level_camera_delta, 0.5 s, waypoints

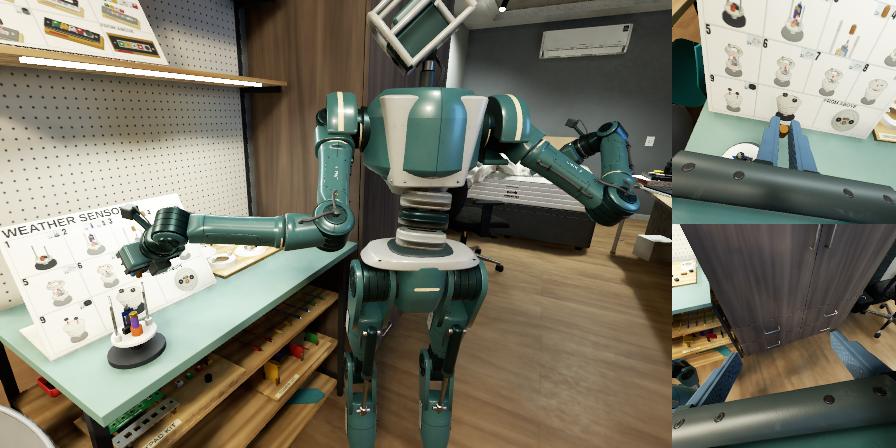R 700 162 1170, -52 53 67, 68 -22 70, 110. L -433 332 686, -64 62 45, 57 0 82, 12. Base. Camera 504, 0 31 95, 100 -1 0

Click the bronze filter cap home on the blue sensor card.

R500500500 L495526445498488497488
